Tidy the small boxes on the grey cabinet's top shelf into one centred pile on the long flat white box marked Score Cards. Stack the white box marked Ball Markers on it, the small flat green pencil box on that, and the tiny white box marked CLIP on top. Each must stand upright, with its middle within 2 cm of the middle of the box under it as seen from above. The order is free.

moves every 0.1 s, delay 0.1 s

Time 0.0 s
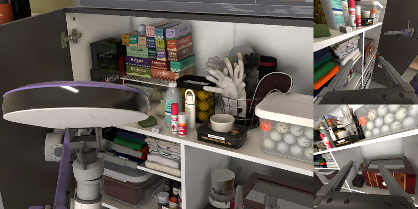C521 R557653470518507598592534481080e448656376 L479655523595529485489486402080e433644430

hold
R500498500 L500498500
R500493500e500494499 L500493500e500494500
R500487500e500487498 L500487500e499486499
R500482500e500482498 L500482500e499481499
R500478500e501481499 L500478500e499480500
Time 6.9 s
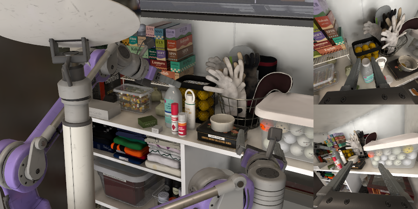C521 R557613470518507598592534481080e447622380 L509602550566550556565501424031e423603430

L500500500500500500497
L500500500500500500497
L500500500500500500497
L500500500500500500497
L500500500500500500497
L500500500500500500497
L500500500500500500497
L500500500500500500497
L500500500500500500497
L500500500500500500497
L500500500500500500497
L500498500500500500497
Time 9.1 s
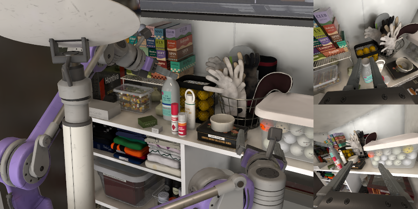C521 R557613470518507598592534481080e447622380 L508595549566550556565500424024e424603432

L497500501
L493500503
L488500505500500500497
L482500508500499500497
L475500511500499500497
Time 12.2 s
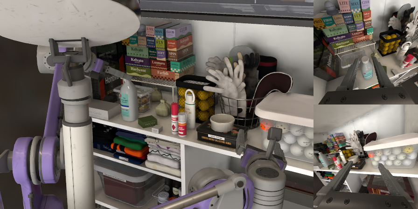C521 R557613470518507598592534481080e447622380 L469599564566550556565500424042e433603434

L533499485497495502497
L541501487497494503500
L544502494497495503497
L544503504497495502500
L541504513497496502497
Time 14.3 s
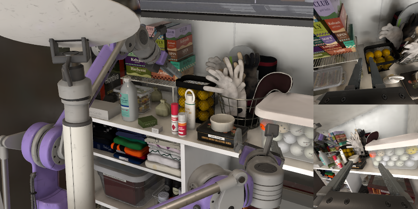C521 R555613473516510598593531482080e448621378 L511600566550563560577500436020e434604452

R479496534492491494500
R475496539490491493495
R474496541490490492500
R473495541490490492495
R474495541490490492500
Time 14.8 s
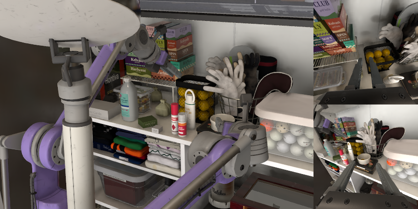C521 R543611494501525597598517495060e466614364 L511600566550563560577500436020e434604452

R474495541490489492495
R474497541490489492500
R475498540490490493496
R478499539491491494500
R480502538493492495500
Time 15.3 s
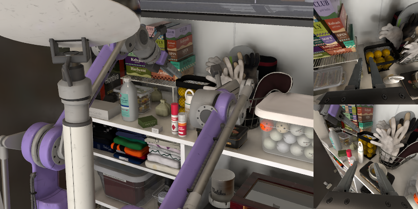C521 R529609517488545589599503512051e490606371 L511600566550563560577500436020e434604452

R484504535495494497500
R488505530496496498497
R492504520497497499500
R495503511
R498501505
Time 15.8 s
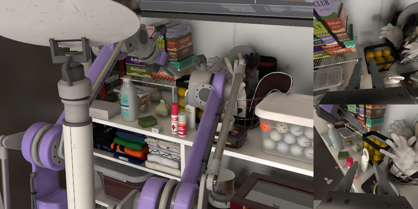C521 R522611533483553583598500521048e501603386 L511600566550563560577500436020e434604452

hold
R500500500
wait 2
R500500501500498500500
R500501502500495500500
R500503503500492500500
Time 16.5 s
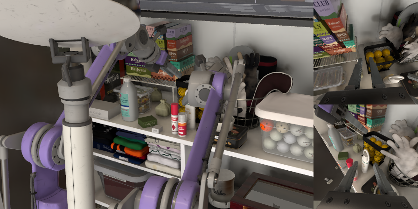C521 R522611534482553583598500521048e501603388 L511600566550563560577500436020e434604452

R500504504500489500497
R501505506499486500500
R501506507499485500500
R499507508500486500500
R496508509501488501497
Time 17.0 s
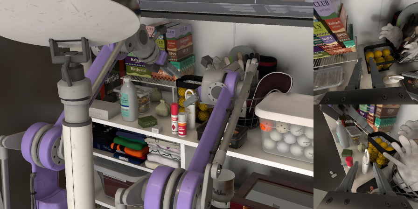C521 R522614536464554576590500543045e504603397 L511600566550563560577500436020e434604452

R493509511500491501500
R491509513500493500497
R491509512500495499500
R493507509
R497503504500499500500
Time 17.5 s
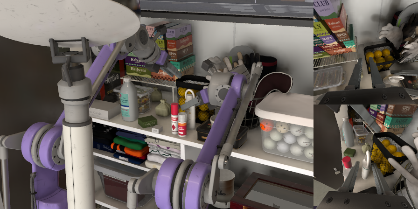C521 R519618543451553569582500557039e508605406 L511600566550563560577500436020e434604452

hold
hold
R500500500500500500497
hold
hold
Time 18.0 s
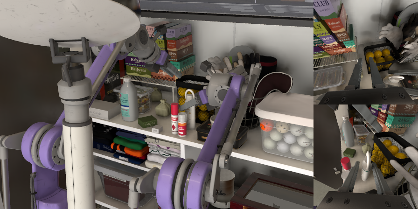C521 R518619544451553569581500558039e509605407 L511600566550563560577500436020e434604452

R500500500500500500497
hold
R500500500500500500497
hold
R500500500500500500497
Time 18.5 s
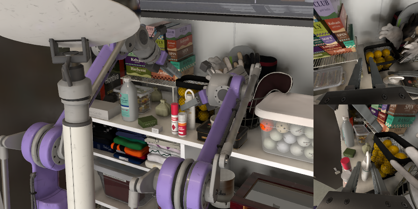C521 R518619544451553569581500558030e509605407 L511600566550563560577500436020e434604452

hold
R500500500500500500497
hold
hold
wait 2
R500497499
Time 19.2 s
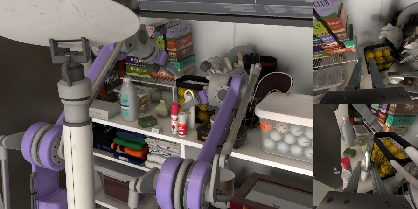C521 R518619544451553569581500558026e509605407 L511600566550563560577500436020e434604452

R500493497
R501487494
R502482491
R504479486
R506480482
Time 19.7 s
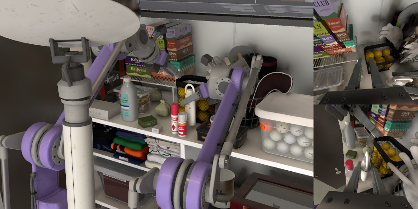C521 R519613540451553569581500558026e509605407 L511600566550563560577500436020e434604452

R507486478
R508492475
R507497475
R506500479
R504501486
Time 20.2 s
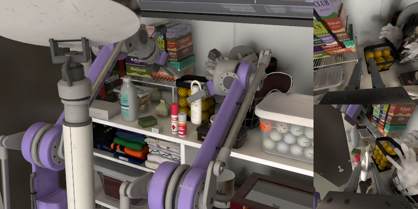C521 R522607529451553569581500558026e506603400 L511600566550563560577500436020e434604452

R503501492
R501500496
hold
hold
R501500500
hold
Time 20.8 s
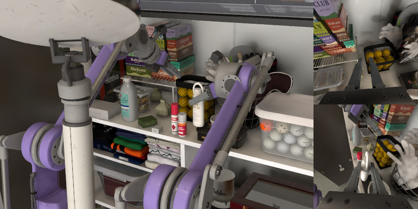C521 R523608524451553569581500558026e504603397 L511600566550563560577500436020e434604452

hold
hold
L501502501
L502503502499500501500
L502504503
L502504504
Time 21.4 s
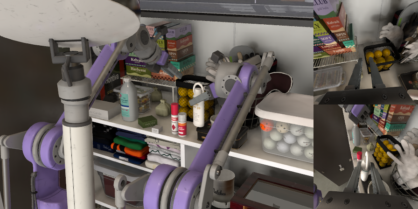C521 R523608524451553569581500558026e504603397 L512601567549564559577500436020e435604452

L502504503
L502504503499500501500
L502504503
L502504503
L502503503499500501500
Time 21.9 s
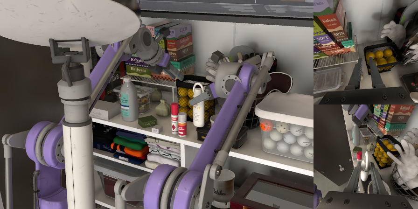C521 R523608524451553569581500558026e504603397 L513603569548565559577500436020e436604454

L502503503
L502504503499499500500
L502504503
L502503503499500501500
L502503503
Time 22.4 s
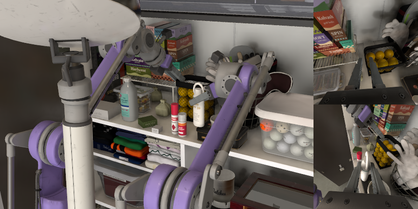C521 R523608524451553569581500558026e504603397 L514605570548566558577500437020e437604456

L502504503
L502504503
L502504503499500501500
L502504503499500501494
L501502502
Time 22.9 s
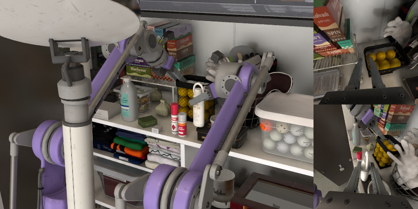C521 R523608524451553569581500558026e504603397 L515607572546568557577500437020e438605458

L499500501
L497499501500500500495
L497500502
L497500502500500500497
L497500502
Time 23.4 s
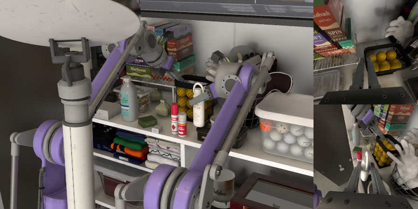C521 R523608524451553569581500558026e504603397 L515607573546568557577500437003e438605459

L496500502500500500497
L496500502
L497500502
L498500502500500500504
hold
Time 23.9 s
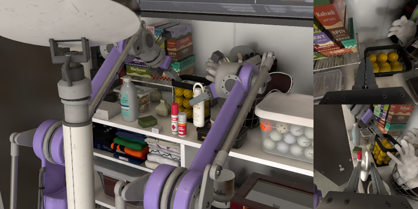C521 R523608524451553569581500558026e504603397 L513607574547568557577500437001e438605459

hold
L499500500
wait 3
L499500498
L498500496
R499500500500501500500 L495500493
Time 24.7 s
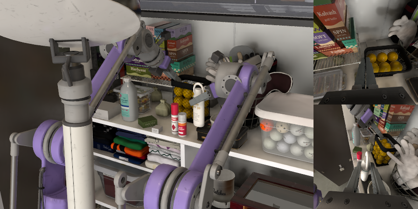C521 R523608524451553569581500558026e504603397 L513607574547568557577500437002e438605459

L493500490
R500499499 L491500487
L491500486
L491500485
L491500485
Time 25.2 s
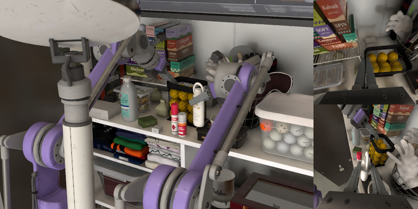C521 R523608524451553569582500557026e504603397 L508607568546568557577500437002e434604452

L490500485
L490500486
L492500487
L493500489
R500500500 L495500492
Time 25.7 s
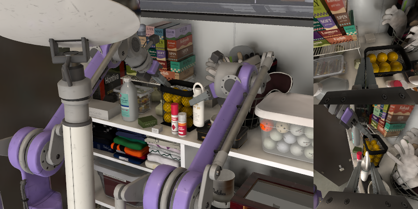C521 R523608524451553569582500557026e504603397 L504607561546568557577500437002e429603443

L497500495
L498500498
L499500499500500500516
hold
hold
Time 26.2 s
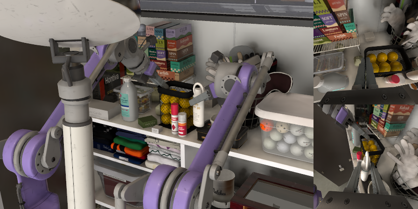C521 R523608524451553569582500557026e504603397 L501607558546568557577500437002e428603440

hold
hold
hold
L500495500501500500500
L501488501502500499500
L502482501502501498500
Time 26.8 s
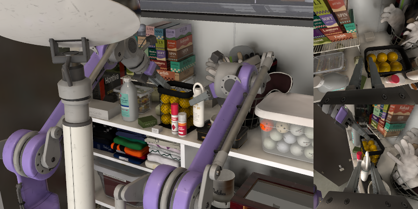C521 R523608524451553569582500557026e504603397 L501607558546568557577500437018e428603441

L504479502503501498508
L512484507504501499500
L521492511504502500518
L530499516504502500500
L534503520504502499509
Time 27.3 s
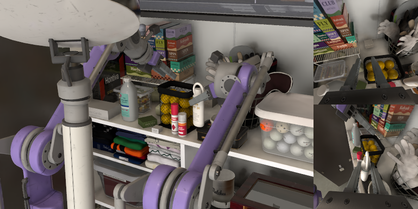C521 R523608524451553569582500557026e504603397 L507598561549563560576503435036e431603447

L533507522503502499500
L529509523503502500507
L525512524
L522514524502501501506
L519514522501501501500
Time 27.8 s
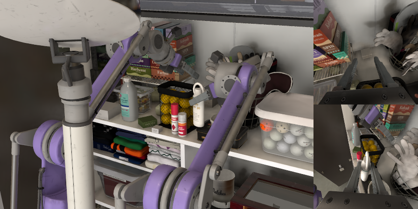C521 R523608524451553569582500557026e504603397 L524602573551560562574506433052e440605459

L516513520499501501506
L512513517498501502500
L509515514497500503504
L507517511495500504500
L506518508493500505500
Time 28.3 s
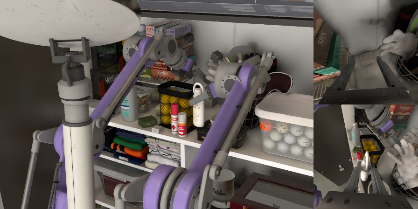C521 R523608524451553569582500557026e504603397 L532610583550563560573507432068e448611471

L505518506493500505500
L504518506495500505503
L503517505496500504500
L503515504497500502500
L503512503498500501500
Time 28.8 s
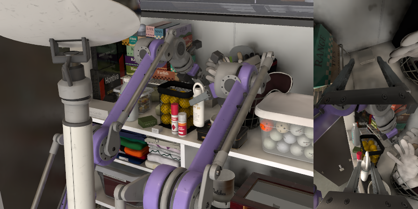C521 R523608524451553569582500557026e504603397 L535619587544573553572507431071e456618481

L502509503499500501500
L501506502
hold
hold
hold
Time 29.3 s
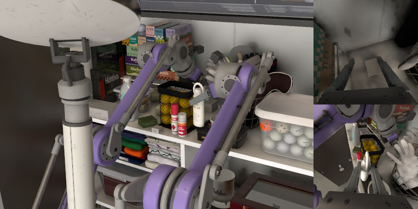C521 R523608524451553569582500557026e504603397 L536625588543575551572506431071e456619482

L500500500
L500501500
L500501499
L501500498499500500503
L502501497498500499500
L503502497497500498500
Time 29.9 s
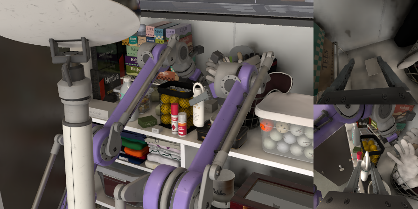C521 R523608524451553569582500557026e504603397 L536625588543575551572506431071e457619482

L504502496497501497500
L505502494496501496503
L504503493494500496500
L504504493493500497500
L504505494494500498500
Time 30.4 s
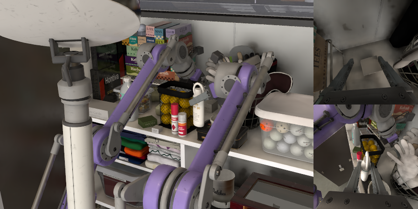C521 R523608524451553569582500557026e504603397 L539626585547576544571496430077e456619482

L503506496494499498500
L501508497495499499500
L500510498496500501500
L500510498497501503500
L500509499499501503497
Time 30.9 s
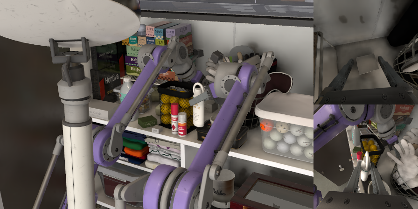C521 R523608524451553569582500557026e504603397 L540630583549579537572488432077e457620484

L499507499499500502500
L499504500499500502500
hold
hold
hold
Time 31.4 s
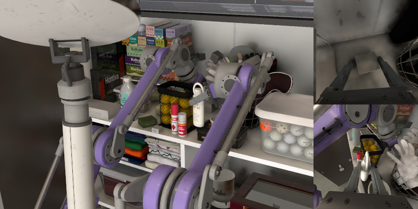C521 R523608524451553569582500557026e504603397 L539633582545582535572489431074e458622485

L500500499500500500497
L500500499500500500497
L500500500500500500497
hold
L500500500500500500497
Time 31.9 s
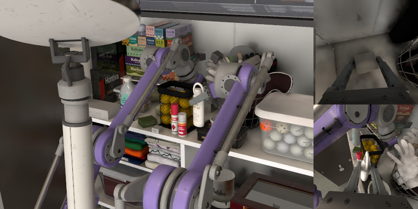C521 R523608524451553569582500557026e504603397 L540633582545582535572489431068e458622485

hold
L500500500500500500497
hold
L500500500500500500497
L500500500500500500497
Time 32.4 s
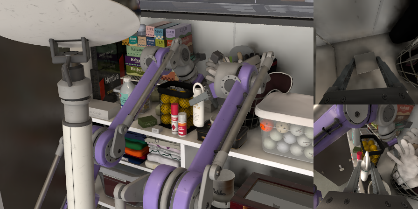C521 R523608524451553569582500557026e504603397 L540633582545582535572490431065e458622485

L500500500500500500497
L500500500500500500497
L500500500500500500497
L500498501501500499497
L500495501501500498497
L499489502502499497497
L498483503505499497497
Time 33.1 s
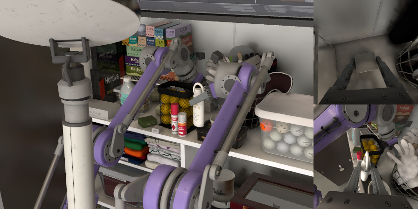C521 R523608524451553569582500557026e504603397 L540632583547581536572489431063e458621485

L496481504507499497497
L494482505508499498497
L494487505507500500497
L497492504504500500497
L499496503502500500497
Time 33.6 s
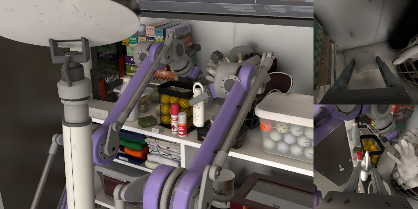C521 R523608524451553569582500557026e504603397 L537624585549575545572495431063e455618482

L499498501502500500497
L500499500501500500497
L500499499500500500497
L500500500500500500497
L500500500500500500497
L500500500500500500497
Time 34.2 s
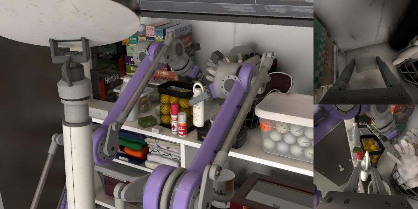C521 R523608524451553569582500557026e504603397 L537622586549573547572496431063e455618481

L499497499501500500497
L497493499502500501497
L495487499504500501497
L493482498506500500497
L490477496508499497497
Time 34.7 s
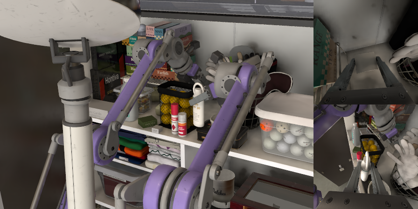C521 R523608524451553569582500557026e504603397 L536619586548572550572499431063e455617481

L488476493510498494497
L486477488510498493500
L484477484507498494497
L481477482505498495497
L479477482504498495497
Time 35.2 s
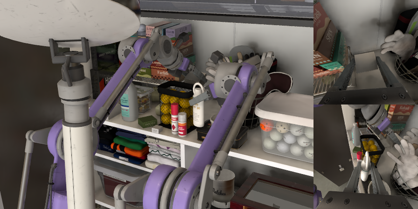C521 R523608524451553569582500558026e504603397 L530608581552560561574503433063e443608465

L476476483503497496497
L472476486502496496497
L468480493501496497497
L463489502499494498497
L458496510498492499497
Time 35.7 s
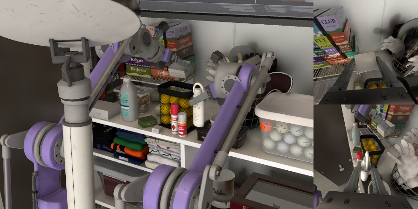C521 R523608524451553569582500558026e504603397 L516595573554551567578500437063e435604453

L453501516497491499497
L449504518496491500497
L448505516495491500497
L447506513493491500497
L447508509492490501497
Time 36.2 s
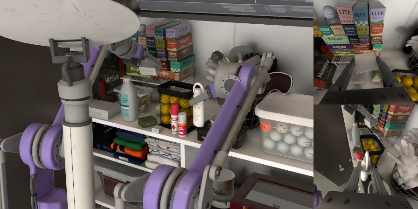C521 R523608524451553569582500557026e504603397 L488595581543555571587495452063e433603451

L446510506491490502497
L446511502490491502497
L448513500490492502497
L452516499490492502497
L461521498490493502497
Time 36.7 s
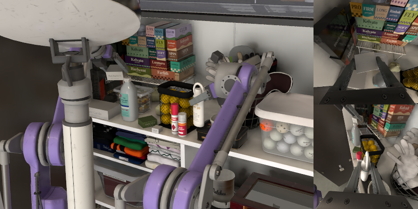C521 R523608524451553569582500557026e504603397 L458600584529569567594490468063e432604456

L473529498490495502497
L483533499491497502497
L491532499493499503497
L496526499495499502497
L498516499497499501497
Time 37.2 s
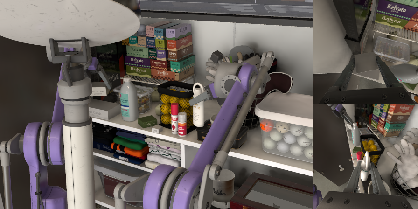C521 R523608524451553569582500557026e504603397 L444616584521580556597490478063e431604456

L499508499498500501497
L499504499499500500497
L500501500499500500497
L500500500499500500497
L500500500500500500497
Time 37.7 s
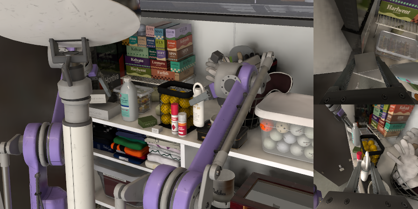C521 R523608524451553569582500557026e504603397 L443621584520582553597490479063e431604455

L500500500500500500497
L500499500500500500497
L500500500500500500497
L500502499500500501497
L499504498499500502497
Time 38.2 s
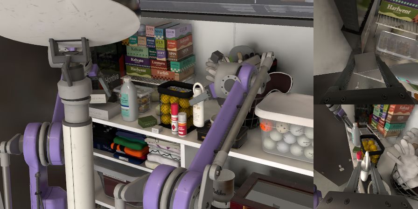C521 R523608524451553569582500557026e504603397 L443621584520582553597490479063e431604455

L499506497499500502497
L499507497499500502497
L500505498499500502497
L500503500499500501497
L500502500500500500497
